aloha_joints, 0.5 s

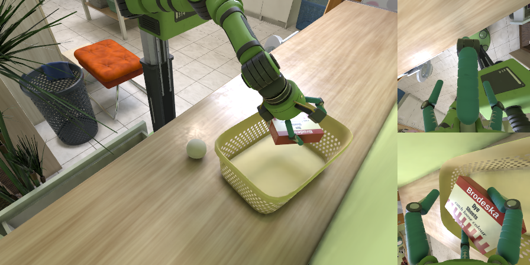R joints 107 -11 130 52 98 69 -62, 714 -176 1085, 45 50 -74, 39 -86 -34, 96. L joints 154 23 -111 91 -32 99 -118, 345 76 1343, 0 0 -100, 0 -100 0, 102. Torso joints 789. Camera 807 -702 1533, -45 51 -73, 74 67 2
[2.696, 0.404, -1.930, 1.591, -0.566, 1.734, -2.066, 1.00, 1.860, -0.195, 2.270, 0.903, 1.703, 1.213, -1.076, 0.94, 0.789]

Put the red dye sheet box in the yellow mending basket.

[2.698, 0.403, -1.929, 1.588, -0.565, 1.738, -2.066, 1.00, 1.642, -0.164, 2.267, 0.816, 1.834, 1.107, -1.182, 0.85, 0.788]
